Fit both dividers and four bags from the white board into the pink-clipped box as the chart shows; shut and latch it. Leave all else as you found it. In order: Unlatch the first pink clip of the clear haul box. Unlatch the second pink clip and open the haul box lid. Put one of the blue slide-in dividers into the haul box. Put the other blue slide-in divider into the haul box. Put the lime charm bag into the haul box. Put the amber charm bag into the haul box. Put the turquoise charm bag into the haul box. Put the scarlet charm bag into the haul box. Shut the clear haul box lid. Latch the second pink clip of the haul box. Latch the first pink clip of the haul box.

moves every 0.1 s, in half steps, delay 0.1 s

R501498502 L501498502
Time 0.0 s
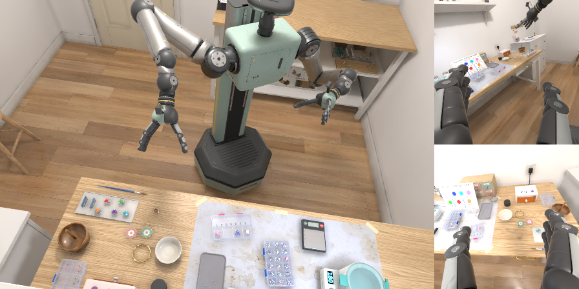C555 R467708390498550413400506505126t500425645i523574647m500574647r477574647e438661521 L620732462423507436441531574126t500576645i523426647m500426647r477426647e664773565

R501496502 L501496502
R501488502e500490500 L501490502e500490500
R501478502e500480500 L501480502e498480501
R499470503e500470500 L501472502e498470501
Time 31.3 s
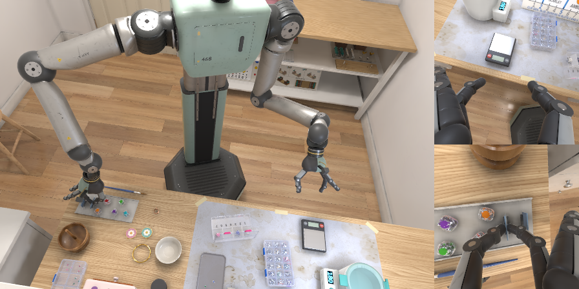C555 R390783371480595478403484519000t500491645i523598634m500507646r477598633e376650420 L612753376504580440400499493075t500548645i523398630m500455646r477398630e565726475

R503494501i500497502
R503488501i500497502r500497502
R501480502i500498501r500496502
R502472504r500496503
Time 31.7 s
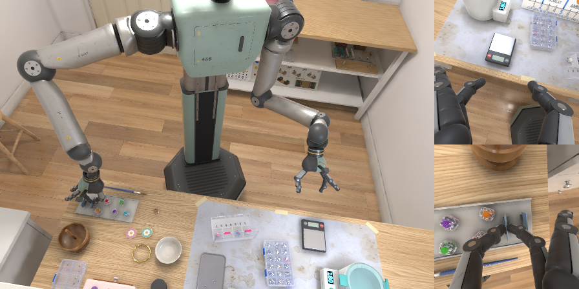C555 R390782371480595478403485519000t500491645i523591639m500506647r477594636e375650420 L612753376504580440400499493075t500548645i523398630m500455646r477398630e565726475

R512454501r500495503
R529442499r500495503
R562454493503498501500m500493497r500497501
R592474491504494500500r500498501
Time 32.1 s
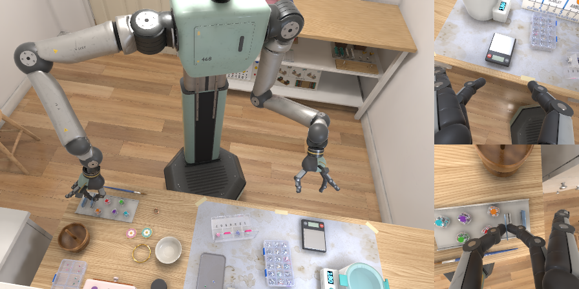C555 R394772371480595477403485519000t500491645i523589640m500506647r477588640e373647425 L612753376504580440400499493075t500548645i523398630m500455646r477398630e565726475

R610488486504494500500
R612494485502494499500
R612496489504494498500e549518421
R610494490504494498500
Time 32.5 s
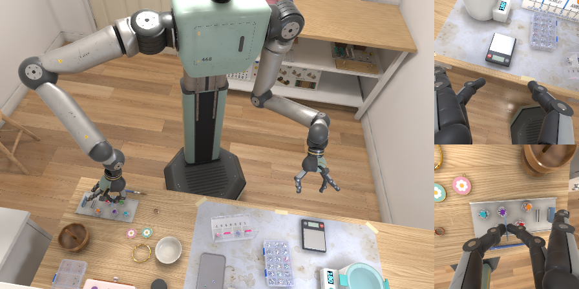C555 R417770367482596479402485514000t500491645i523589640m500506647r477587640e379650413 L612753376504580440400499493075t500548645i523398630m500455646r477398630e565726475

R611494488504494500500
R612496489504494500500
R612494489502494499500
R610494490502494499500
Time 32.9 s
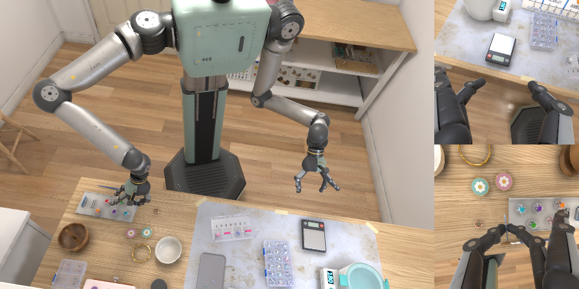C555 R441769364484597481401485509000t500491645i523589640m500506647r477587641e393654396 L612753376504580440400499493075t500548645i523398630m500455646r477398630e565726475

R609494488504494500500e593512431
R611494488504494500500e597514439
R613494487504494498500e595512448
R610496490504494498500e595514457
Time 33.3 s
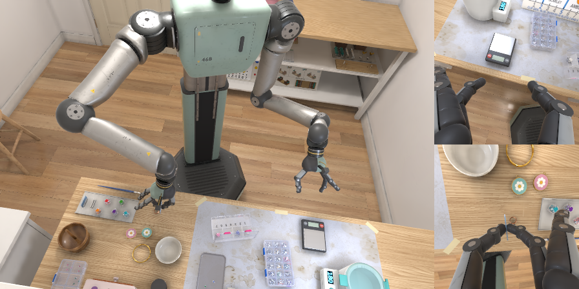C555 R465768361485597482401486504000t500491645i523589640m500506647r477587641e411658382 L612753376504580440400499493075t500548645i523398630m500455646r477398630e564726475

R609494488502494499500
R610494490502494499500
R609494488502494499500
R609494488504494498500
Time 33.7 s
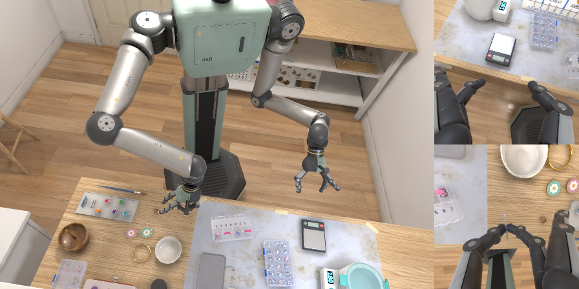C555 R489767358487598484401486499000t500491645i523589640m500506647r477587641e432661374 L612753376504580440400499493075t500548645i523398630m500455646r477398630e564726475

R609494488504494498500e609488484
R607494489502494499500e613486491
R608492487502494499500e606496501
R603498489504494498500e602506510
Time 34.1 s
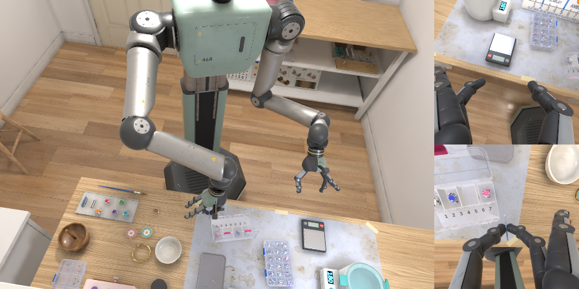C555 R513766355488598485401487494000t500491645i523589640m500506647r477587641e455660371 L612753376504580440400499493075t500548645i523398630m500455646r477398630e564726475

R581512492
R558526495501496497500
R528536497
R509536500
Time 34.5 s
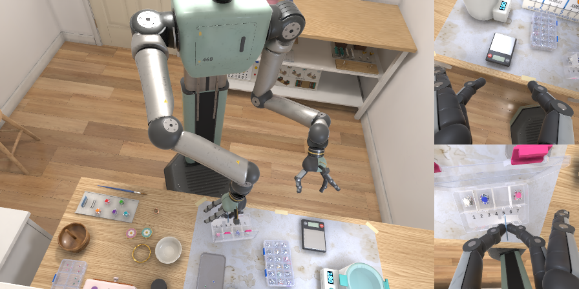C555 R529770353489599487401488491000t500491645i523589640m500506647r477587641e474663374 L613753376503580440400499493075t500548645i523398630m500455646r477398630e564726476

R499524503
R498506501
hold
hold
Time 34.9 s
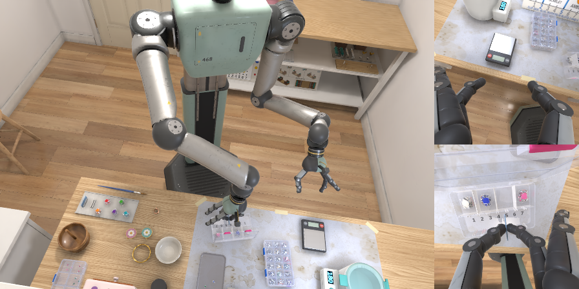C555 R530775353489599487401488491000t500491645i523589640m500506647r477587641e476666375 L613753376503580440400499493075t500548645i523398630m500455646r477398630e564726476

hold
hold
hold
R496498502
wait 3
R492502497
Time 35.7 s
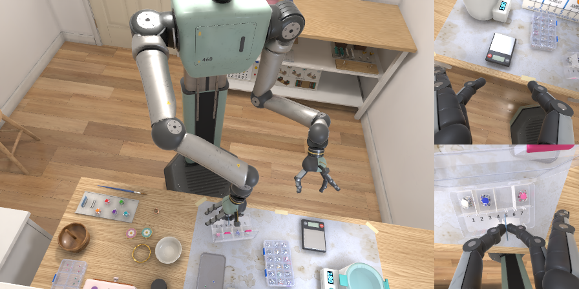C555 R530775353489599487401488491000t500491645i523589640m500506647r477587641e476666375 L613753376503580440400499493075t500548645i523398630m500455646r477398630e564726475

R487504496501500502500
hold
R495500503
hold
